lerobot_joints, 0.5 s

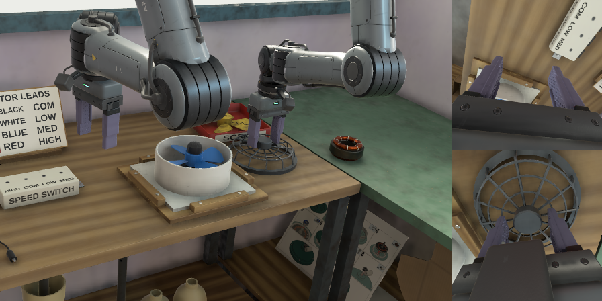R joints -29 -5 6 109 8 -80 -16, 248 -276 53, 0 0 -100, 0 -100 0, 62. L joints -40 -5 2 133 -35 -94 -46, 199 198 166, 0 -1 -100, 97 23 0, 70. Torso joints 624. Base. Camera -850 676 696, 72 -55 -43, -56 -82 11
{"right_j1.pos": -29.1, "right_j2.pos": -5.2, "right_j3.pos": 6.3, "right_j4.pos": 109.3, "right_j5.pos": 8.0, "right_j6.pos": -79.6, "right_j7.pos": -16.0, "right_grip.pos": 66, "left_j1.pos": -39.7, "left_j2.pos": -4.6, "left_j3.pos": 1.6, "left_j4.pos": 132.6, "left_j5.pos": -34.8, "left_j6.pos": -93.5, "left_j7.pos": -46.3, "left_grip.pos": 74, "t1.pos": 624.3, "forward.pos": 0.0, "left.pos": 0.0, "turn_left.pos": 0.0}

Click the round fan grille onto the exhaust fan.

{"right_j1.pos": -29.0, "right_j2.pos": -5.3, "right_j3.pos": 6.5, "right_j4.pos": 109.1, "right_j5.pos": 7.9, "right_j6.pos": -79.5, "right_j7.pos": -16.1, "right_grip.pos": 33, "left_j1.pos": -39.6, "left_j2.pos": -4.0, "left_j3.pos": 1.3, "left_j4.pos": 132.6, "left_j5.pos": -34.8, "left_j6.pos": -93.4, "left_j7.pos": -45.6, "left_grip.pos": 74, "t1.pos": 624.4, "forward.pos": 0.1, "left.pos": -0.1, "turn_left.pos": 0.0}
